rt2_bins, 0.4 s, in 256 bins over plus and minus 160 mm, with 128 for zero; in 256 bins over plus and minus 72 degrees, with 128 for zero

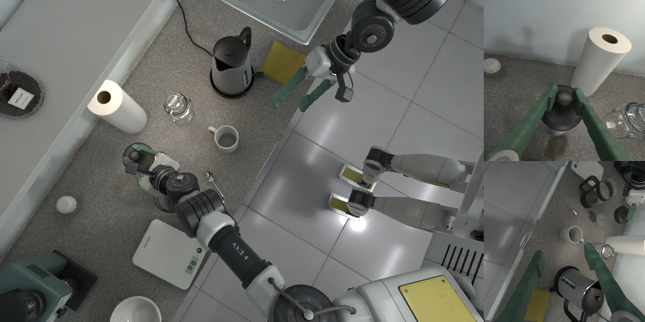R 579 75 298, 29 47 -83, 75 43 51, 71. L 910 363 184, 81 -10 -57, -12 -99 1, 25. Camera 579 353 1012, 6 -13 -99, -90 -43 0

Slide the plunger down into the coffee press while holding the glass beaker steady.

0 174 149 109 161 143 100 110 124 125 136 129 129 126 255
